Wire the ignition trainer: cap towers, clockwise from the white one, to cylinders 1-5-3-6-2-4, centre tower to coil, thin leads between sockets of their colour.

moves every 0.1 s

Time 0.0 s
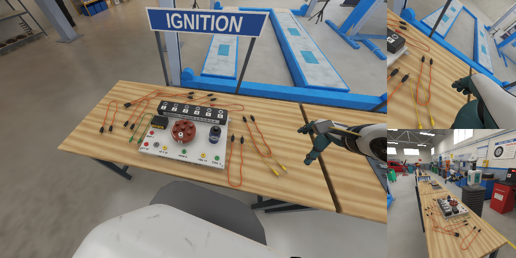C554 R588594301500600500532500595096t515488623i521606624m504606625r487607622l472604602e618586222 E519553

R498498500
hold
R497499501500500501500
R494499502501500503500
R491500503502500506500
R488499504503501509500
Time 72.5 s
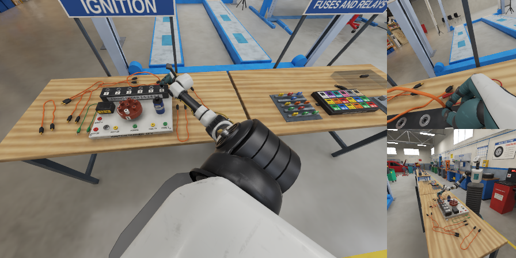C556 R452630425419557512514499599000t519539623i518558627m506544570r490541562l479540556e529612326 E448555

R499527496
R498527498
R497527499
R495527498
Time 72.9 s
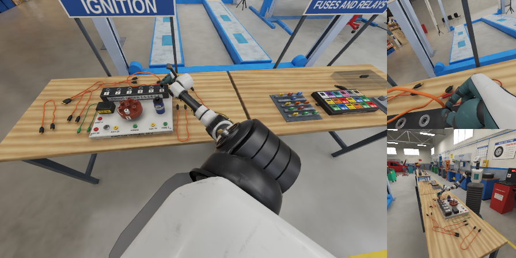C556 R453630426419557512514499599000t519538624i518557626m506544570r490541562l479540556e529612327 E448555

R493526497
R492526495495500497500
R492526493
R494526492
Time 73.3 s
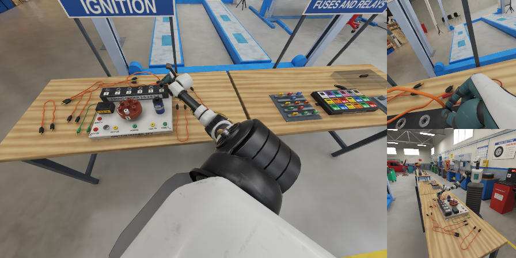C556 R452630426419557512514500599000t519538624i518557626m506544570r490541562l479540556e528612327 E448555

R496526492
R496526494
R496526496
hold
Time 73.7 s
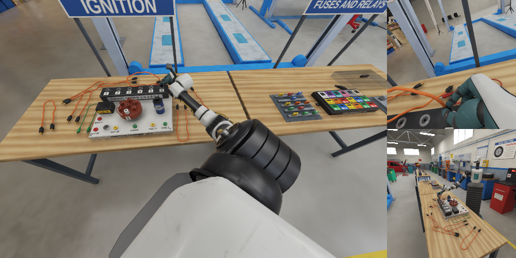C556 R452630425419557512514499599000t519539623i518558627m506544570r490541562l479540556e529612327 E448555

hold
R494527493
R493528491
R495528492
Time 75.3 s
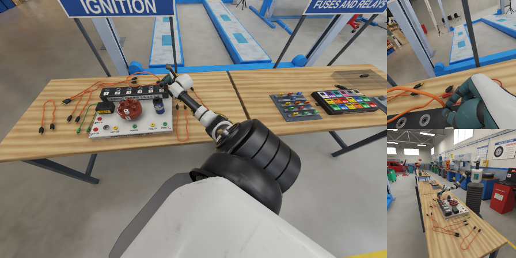C556 R452630425419557512514499599000t518539623i518558627m506544570r490541562l479540556e528612326 E448555

hold
R497514498t498504499i500490497
R499501500t500501500i500497499
R499499500t500499500i500501500
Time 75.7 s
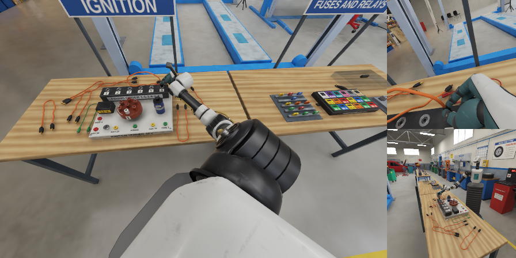C556 R453629425420559510514502599000t518538624i517557626m506544570r490541562l479540556e530611327 E448555

Rt501498499i500504500
Rt501496499i500506500
Rt499486500i498514499m500500502r500500502l500500501
Rt498485501i498514499m500500503l500500502
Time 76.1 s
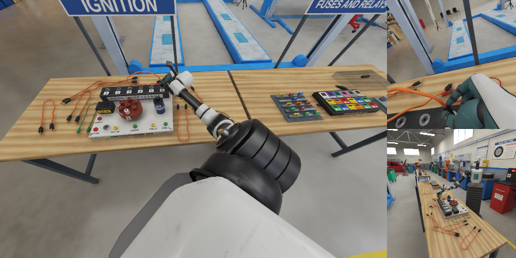C556 R454630424420560509514503599006t518533623i517564626m506544570r490541563l478540557e531611326 E448555

Rt497492501i497509499m500500503r500500502
Ri499500500m500500502r500500502
Rm500500502l501500501
hold
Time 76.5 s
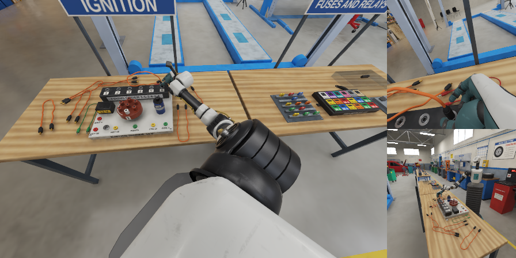C556 R454630424420560509514503599019t515524624i515572625m506544573r490541565l478540558e531611326 E448555

R501497499i500498500l500499501
Rl500499501
hold
R500499498
hold
R502494498
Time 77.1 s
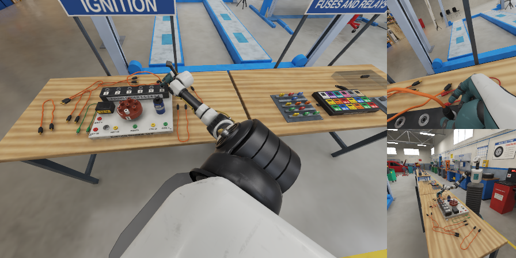C556 R454630424420560509514503599017t515524624i515569626m506544574r490541566l478539560e531611326 E448555

R507486497
R512477497
R516472497
R513478499
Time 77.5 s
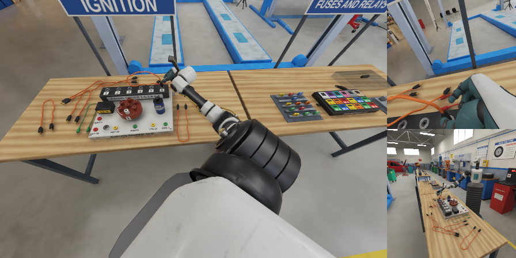C556 R458622423420560510514503599017t515524624i515569626m506544574r490541566l478539560e539608328 E448555

R506495501500499499500
R501504502
R499503501
hold
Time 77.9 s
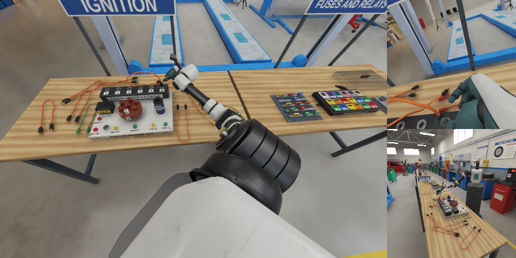C556 R460622424421560509513503599017t515524624i515569626m506544574r490541566l478539560e540607329 E448555

hold
hold
B502499500
B509497500
B519495499
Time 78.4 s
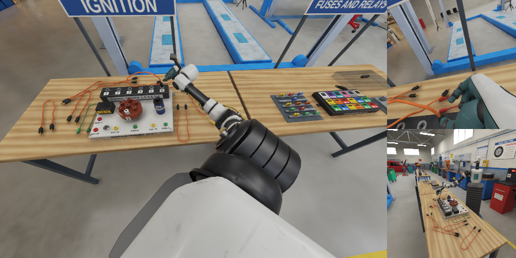C556 R459621425420560509513503599017t515524624i515569626m506544574r490541566l478539560e539607330 E448555

B529492499
B536489499
B541488499
B544487499
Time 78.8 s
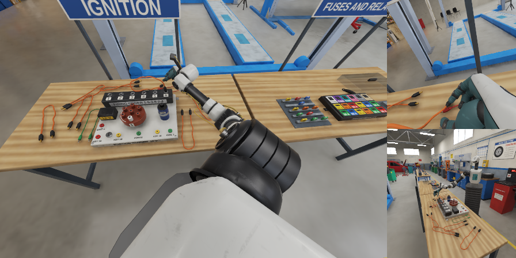C556 R459622425421560509513503599017t515524624i515569626m506544574r490541566l478539560e539607329 E448555

B544487499
B542488499
B537490499
B530491499
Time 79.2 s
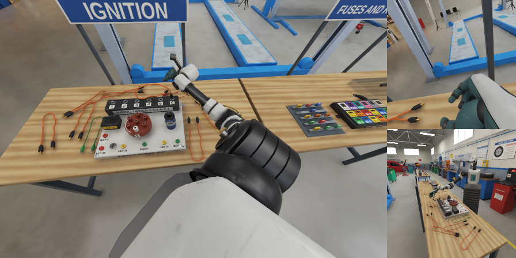C556 R460622424421560509513503599017t515524624i515569626m506544574r490541566l478539560e540606328 E448555

B521494499
B511497500
hold
hold
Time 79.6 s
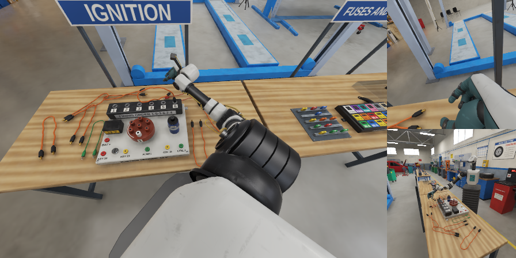C556 R460622424421560509513503599017t515524624i515569626m506544574r490541566l478539560e541606328 E448555

hold
hold
hold
hold
